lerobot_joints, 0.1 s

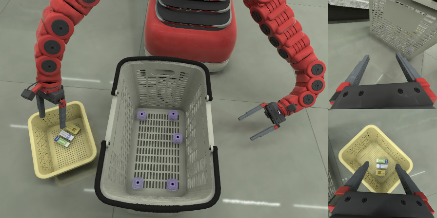R joints -7 33 30 -10 9 -11 143, 665 -499 168, 41 -17 -89, -39 -92 0, 80. L joints 3 15 21 1 -88 33 -99, 611 234 120, 44 -81 -38, -73 -57 37, 80. Torso joints 24. Camera 966 -121 844, -49 2 -87, -6 100 6
{"right_j1.pos": -7.4, "right_j2.pos": 33.2, "right_j3.pos": 29.9, "right_j4.pos": -9.9, "right_j5.pos": 9.3, "right_j6.pos": -10.9, "right_j7.pos": 142.5, "right_grip.pos": 100, "left_j1.pos": 2.5, "left_j2.pos": 15.4, "left_j3.pos": 21.1, "left_j4.pos": 1.5, "left_j5.pos": -88.4, "left_j6.pos": 32.9, "left_j7.pos": -98.9, "left_grip.pos": 100, "t1.pos": 23.6}

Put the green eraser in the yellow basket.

{"done": true}
